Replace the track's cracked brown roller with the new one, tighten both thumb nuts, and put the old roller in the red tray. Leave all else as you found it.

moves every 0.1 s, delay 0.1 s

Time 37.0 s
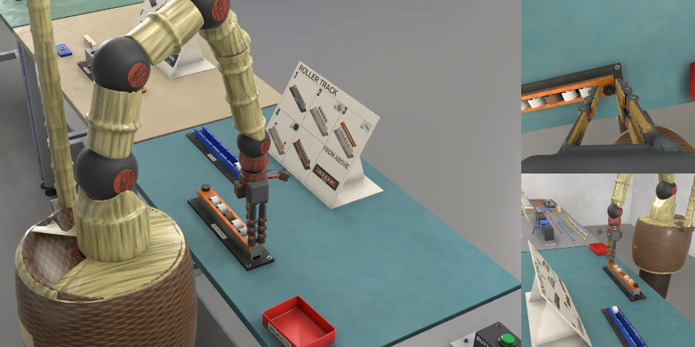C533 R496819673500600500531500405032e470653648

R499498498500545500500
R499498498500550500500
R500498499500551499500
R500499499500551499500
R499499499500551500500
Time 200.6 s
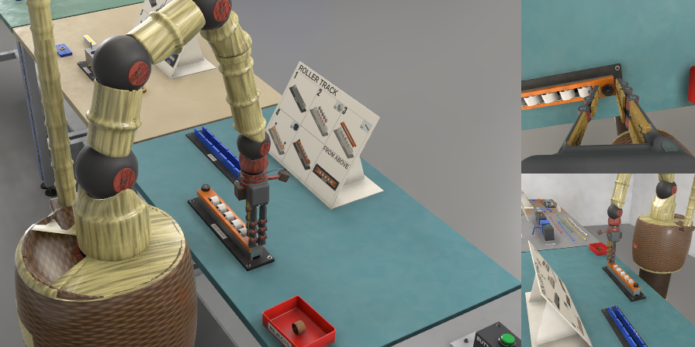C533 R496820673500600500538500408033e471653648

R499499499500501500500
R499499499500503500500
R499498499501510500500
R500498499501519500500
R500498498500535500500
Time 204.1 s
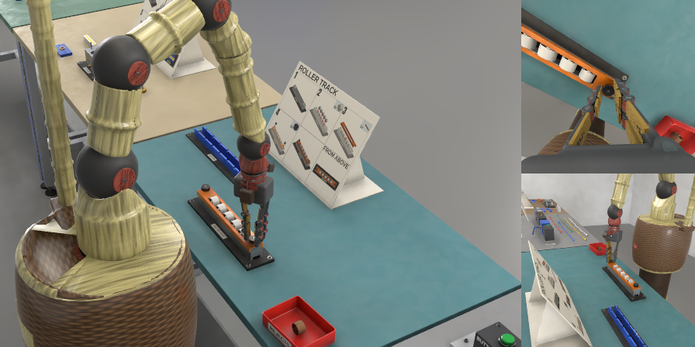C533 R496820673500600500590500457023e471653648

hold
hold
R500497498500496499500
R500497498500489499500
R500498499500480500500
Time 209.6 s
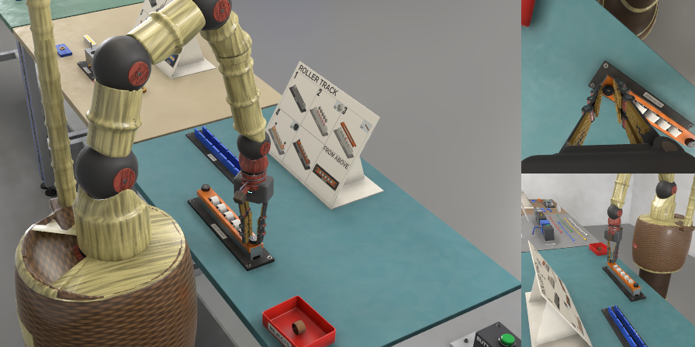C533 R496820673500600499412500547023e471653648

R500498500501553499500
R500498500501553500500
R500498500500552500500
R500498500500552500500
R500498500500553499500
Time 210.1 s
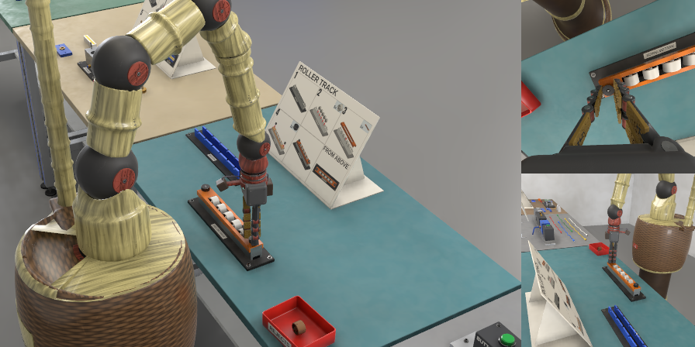C533 R496820673500600499488501599023e471653648

R500498499501554499500
R500498499501553499500
R500498499500553500500
R501498499500554500500
R501498499500554499500
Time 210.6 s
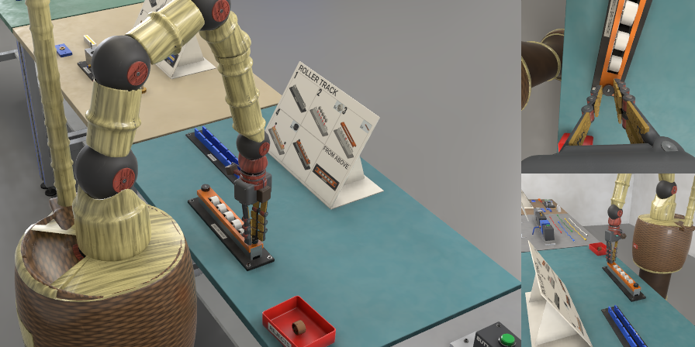C533 R496820673500600499575501566023e471653648

R500498499501553499500
R500498499500554500500
R501498499500554500500
R500498499500550499500
R500498499500532499500
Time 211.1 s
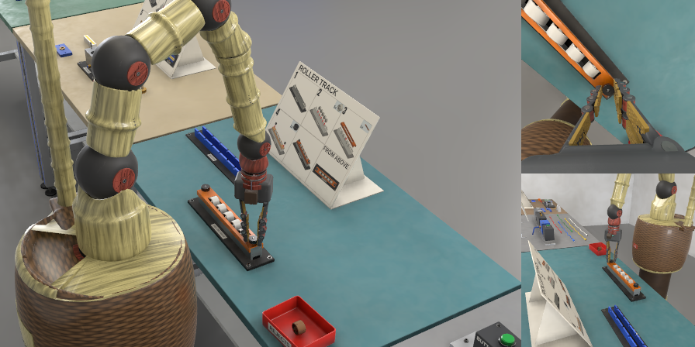C533 R496820673499600500597501475023e471653648

hold
hold
R500498499500501500500
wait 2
R500498499501500500517
hold
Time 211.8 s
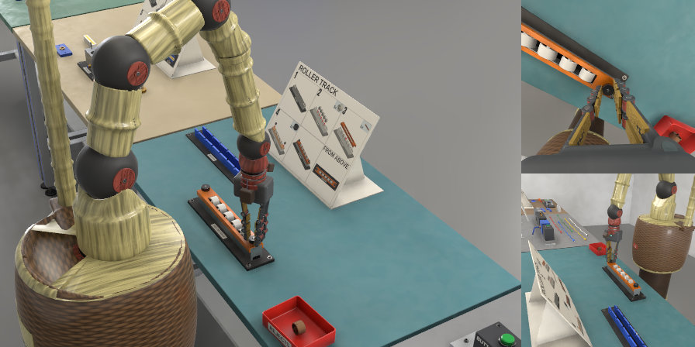C533 R496820673500600499590500457023e471653648

hold
hold
hold
R500498498
R499493498
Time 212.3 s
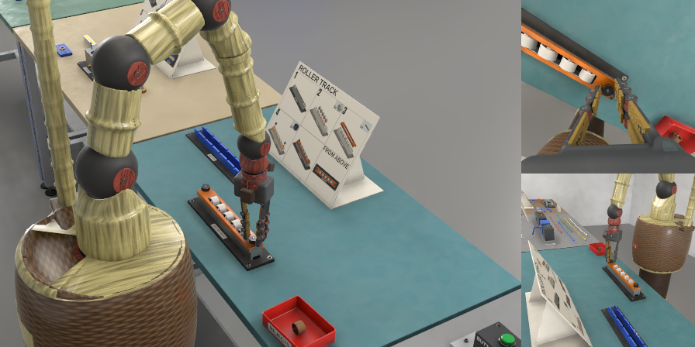C533 R496820673500600500590500457032e471653648

R499488498
R499484498
R499484498
R500487499
R500491500
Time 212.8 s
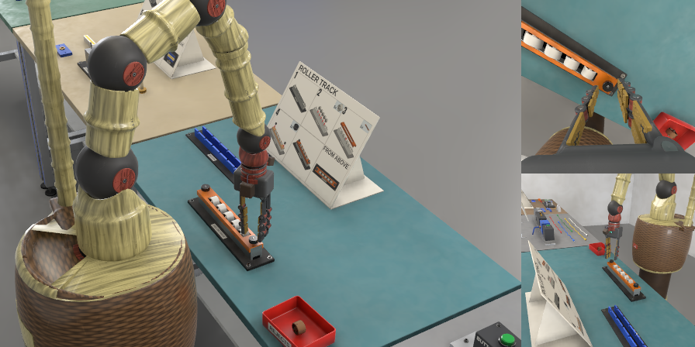C533 R496814673500600500590500457040e468649645

hold
R499498499
hold
hold
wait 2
R500498498
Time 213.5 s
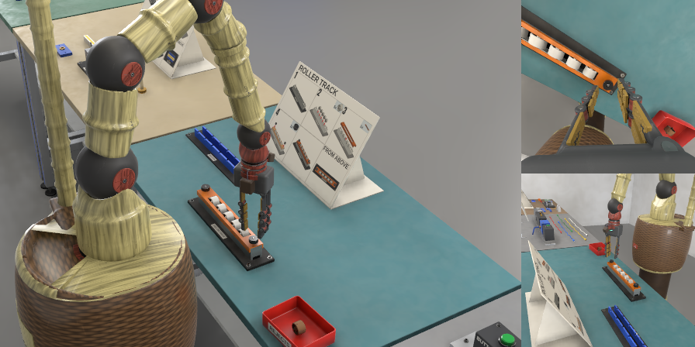C533 R496813673500600500590500457040e467648644

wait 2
R499499498
hold
R499497499500501499540
R499491499500501499540
R499482499500500500540
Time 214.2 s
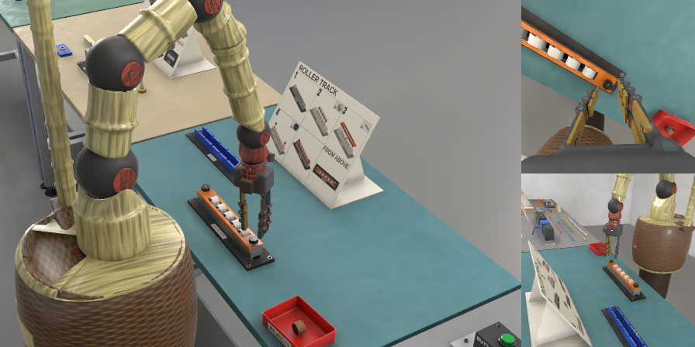C533 R496812673500600500590500457040e467647644

R500471498500500500540
R500463499500500500540
R500461499500500500540
R500462499500500501540
R500467499499500501540
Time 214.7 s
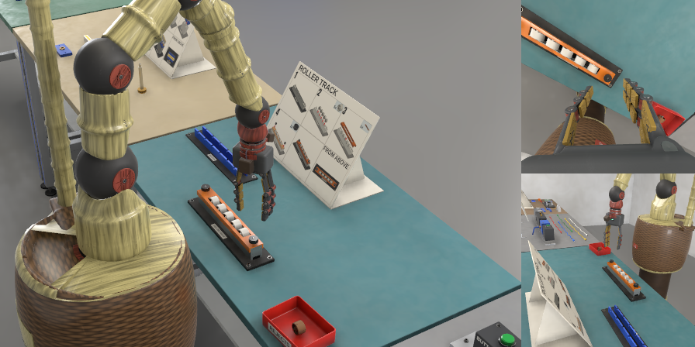C533 R496796673501600501590500457068e459638637

R500473499499500500540
R500481499500500500540
R500487500500500500540
R500493499500500501533
hold
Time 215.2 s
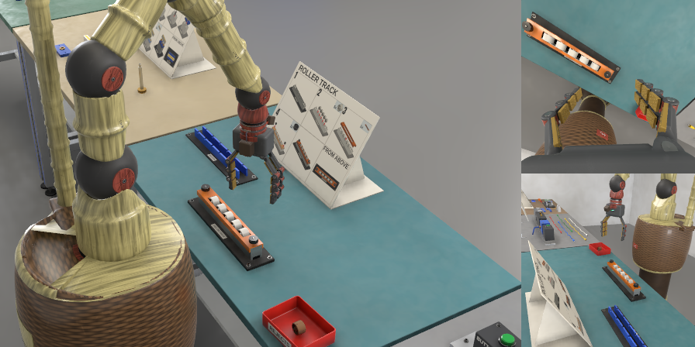C533 R496785673500600500590500457112e453631631

hold
hold
hold
hold
hold
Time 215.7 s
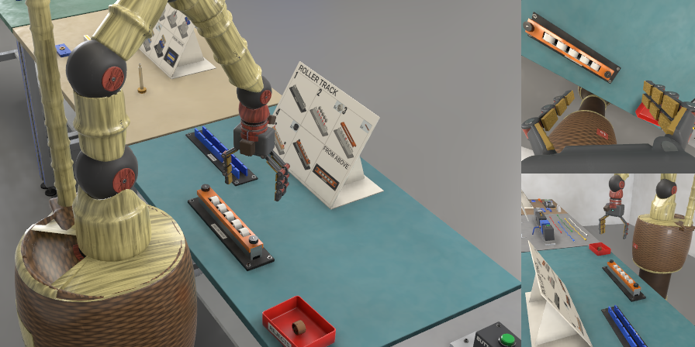C533 R496785673500600500590500457132e453631630

hold
hold
hold
hold
hold
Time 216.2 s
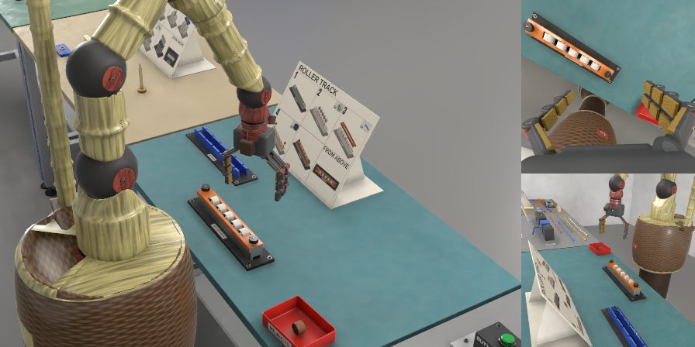C533 R496785673500600500590500457132e453631630

done
